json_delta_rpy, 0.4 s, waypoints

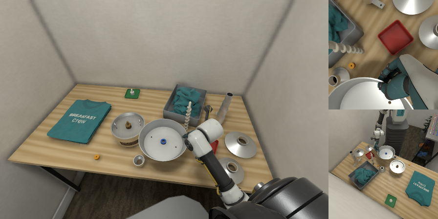R 387 -285 146, 62 48 -62, -18 -69 -70, 0, tips 15 42 122, 20 54 124, 4 57 124, -12 57 122, -28 56 109. Base. Head -23 46. Camera 64 -36 750, 64 -27 -72, -39 -92 0

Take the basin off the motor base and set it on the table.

{"arm": {"position": {"x": -29.7, "y": -17.0, "z": -66.4}, "rotation": {"roll": 0.4, "pitch": -0.2, "yaw": -12.2}, "thumb": {"thumb_x": 6.7, "thumb_y": 37.4, "thumb_z": -24.7}, "index": {"index_x": -0.3, "index_y": -20.6, "index_z": -10.4}, "middle": {"middle_x": 1.0, "middle_y": -13.5, "middle_z": -7.0}, "ring": {"ring_x": 0.0, "ring_y": -7.0, "ring_z": -3.0}, "little": {"little_x": 0.1, "little_y": 0.0, "little_z": 0.0}}, "base": {"forward": -0.1, "left": 0.2, "turn_left": 0.0}, "head": {"pan": 0.1, "tilt": 0.0}}
